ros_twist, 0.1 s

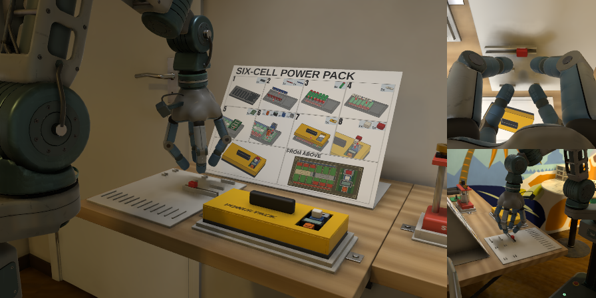R 520 -241 871, 11 -4 -99, 90 43 8, 40, tips 0 -29 158, 30 0 158, 0 29 157, -29 0 158. Base. Camera -248 -485 1095, 94 23 -24, 24 -97 2

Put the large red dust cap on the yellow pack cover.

twist: {linear: {x: 0.003, y: 0.003, z: -0.007}, angular: {x: 0.00, y: 0.00, z: 0.00}}
gripper: {position: 0.039}
thumb: {thumb_x: 0.000, thumb_y: 0.000, thumb_z: 0.000}
index: {index_x: 0.000, index_y: 0.000, index_z: 0.000}
middle: {middle_x: 0.000, middle_y: 0.000, middle_z: 0.000}
ring: {ring_x: 0.000, ring_y: 0.000, ring_z: 0.000}
cmd_vel: {linear: {x: 0.000, y: 0.000}, angular: {z: 0.00}}
